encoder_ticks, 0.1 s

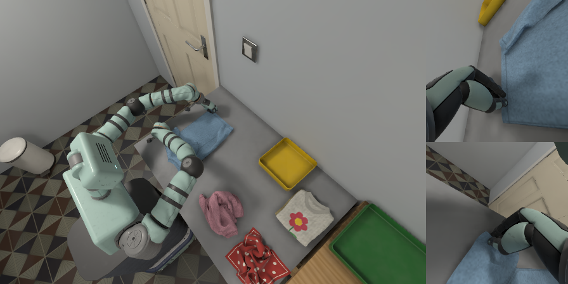R joints 114 11 -88 84 85 -54 59, 450 234 14, 0 0 -100, 45 89 0, 0, tips 14 36 102, 15 48 105, 4 44 104. L joints 89 47 -59 61 106 -63 -14, 731 161 25, 16 8 -98, -56 83 -2, 2, tips 13 -31 105, 17 -44 105, 3 -47 105. Torso joints 124. Base. Camera 354 -458 983, 23 42 -88, 76 -64 -11
3350,2178,1050,3000,3010,1437,2720,0,14,36,102,15,48,105,4,44,104,3055,2585,1376,2741,3258,1328,1888,2,13,-31,105,17,-44,105,3,-47,105,124,0,0,2048

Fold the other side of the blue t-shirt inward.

3349,2177,1049,2999,3010,1437,2720,0,16,58,91,17,30,97,4,39,101,3048,2594,1384,2741,3279,1325,1908,8,13,-27,105,17,-51,106,3,-51,105,124,0,0,2048
